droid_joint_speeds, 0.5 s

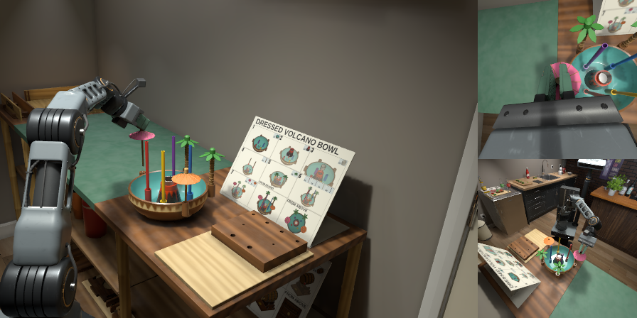R joints -32 27 69 -44 53 -117, 634 241 260, 76 -18 -63, -23 -97 0, 11. Torso joints 406. Base. Camera -345 -635 668, 82 43 -37, 49 -87 6

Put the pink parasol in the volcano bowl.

[0.00, 0.00, 0.06, -0.03, -0.05, 0.04, 0.93, 0.000, 0.000, 0.000, 0.000]
